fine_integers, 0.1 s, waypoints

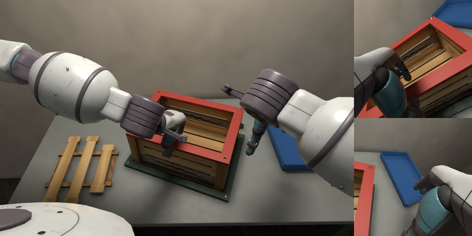R 666 -250 262, 0 0 -100, 86 -50 0, 119, tips 22 -14 152, 30 129 154, 6 130 155. L 613 16 182, -1 0 -100, -100 2 1, 27, tips 25 -26 133, 25 -91 135, 9 -54 93. Base. Camera 191 -175 764, 65 28 -71, 36 -93 -3
66627,-24985,26179,-27197,-15659,-16,11900,2164,-1376,15183,2995,12911,15377,578,13009,15489,61250,1641,18214,21954,-22383,-116,2667,2452,-2554,13310,2491,-9075,13527,878,-5446,9294,0,0,0

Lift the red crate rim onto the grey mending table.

66661,-24912,26156,-27195,-15657,-6,11900,2155,-1395,15231,2943,12978,15317,570,13035,15486,61278,1698,16832,21879,-22526,-47,2702,2457,-2562,13303,2506,-9150,13455,880,-5448,9307,58,-6,-1
